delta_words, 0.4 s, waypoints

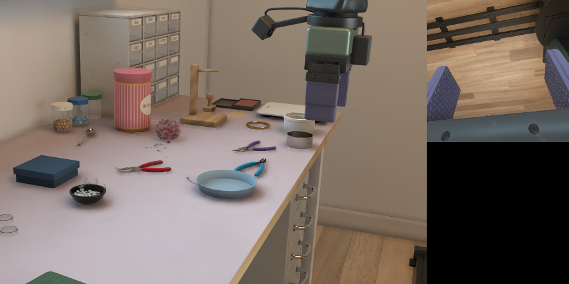R 159 166 778, 0 100 0, 33 0 94, 94. Camera 433, 1 28 96, 100 -4 0

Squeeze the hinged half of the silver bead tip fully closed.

R left 10 away 23 cw 3 tipright 1 close 16
